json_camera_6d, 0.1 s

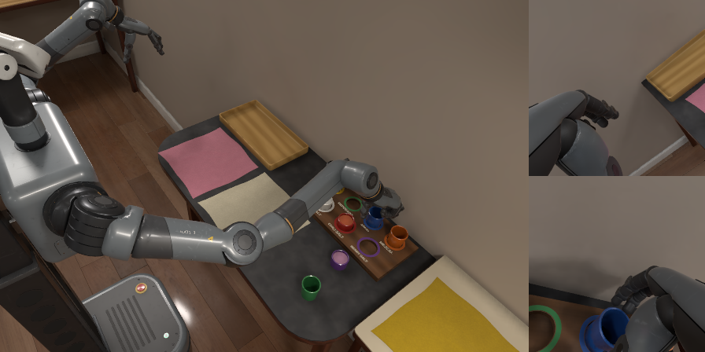R 330 109 1139, -4 67 74, 98 -10 15, 62, tips 17 7 124, 27 86 125, 6 86 125, -13 41 65. L -399 -401 1286, -4 68 74, -82 40 -42, 96, tips 17 13 122, 29 -106 123, 6 -107 125, -18 -107 121. Base. Camera 965, 4 -68 -74
{"right": {"position": [0.330, 0.109, 1.139], "rotation": [-0.179, -0.739, 0.649, 0.983, -0.104, 0.152], "gripper": 0.062, "thumb": [0.017, 0.007, 0.124], "index": [0.027, 0.086, 0.125], "middle": [0.006, 0.086, 0.125], "ring": [-0.013, 0.041, 0.065]}, "left": {"position": [-0.399, -0.401, 1.286], "rotation": [0.575, 0.619, -0.534, -0.817, 0.400, -0.416], "gripper": 0.096, "thumb": [0.017, 0.013, 0.122], "index": [0.029, -0.106, 0.123], "middle": [0.006, -0.107, 0.125], "ring": [-0.018, -0.107, 0.121]}, "base": [0.000, 0.000, 0.000]}

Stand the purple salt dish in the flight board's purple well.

{"right": {"position": [0.320, 0.091, 1.101], "rotation": [-0.084, -0.745, 0.661, 0.995, -0.034, 0.089], "gripper": 0.062, "thumb": [0.017, 0.007, 0.124], "index": [0.027, 0.086, 0.125], "middle": [0.006, 0.086, 0.125], "ring": [-0.013, 0.040, 0.067]}, "left": {"position": [-0.400, -0.401, 1.286], "rotation": [0.575, 0.619, -0.535, -0.817, 0.401, -0.415], "gripper": 0.096, "thumb": [0.017, 0.013, 0.122], "index": [0.029, -0.106, 0.123], "middle": [0.006, -0.107, 0.125], "ring": [-0.018, -0.107, 0.121]}, "base": [0.000, 0.000, 0.000]}
